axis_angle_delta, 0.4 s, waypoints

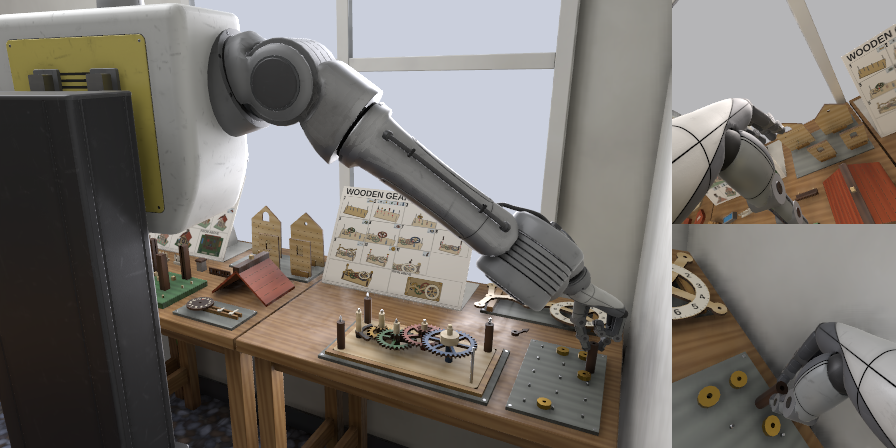R 481 -698 64, 0 0 -100, 28 -96 0, 3, tips 16 37 134, 17 64 135, 7 47 77, -11 43 68. L 649 201 370, 0 0 -100, -100 0 0, 104, tips 9 10 133, 25 -112 135, 6 -113 135, -11 -113 131. Base. Camera -565 -525 607, 90 32 -29, 33 -94 -2

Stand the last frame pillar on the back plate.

right position: 0.0 0.0 1.6; gripper: 0.0; thumb: 0.1 1.4 -0.4; index: 0.2 -1.4 -0.5; middle: 0.0 0.0 -0.5; ring: 0.0 0.1 -0.5
left position: 0.0 0.0 0.0; rotation: -0.99 -0.12 0.00 0.1
base: 0.0 0.0 0.0
